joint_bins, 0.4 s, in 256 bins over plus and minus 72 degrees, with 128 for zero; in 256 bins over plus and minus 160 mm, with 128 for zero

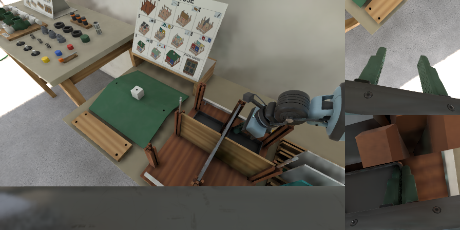R joints 120 61 -122 118 -104 43 5, 453 -252 814, 20 30 -93, 82 -57 0, 2. L joints 147 72 -99 107 -74 108 -52, 424 410 1103, -1 1 -100, -100 -2 1, 50. Torso joints 417. Base. Head 0 56. Camera 180 0 1312, 57 0 -82, 0 -100 0

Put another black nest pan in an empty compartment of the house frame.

125 127 128 125 126 126 128 0 128 128 128 128 128 128 128 116 128 128 128 128 128 128
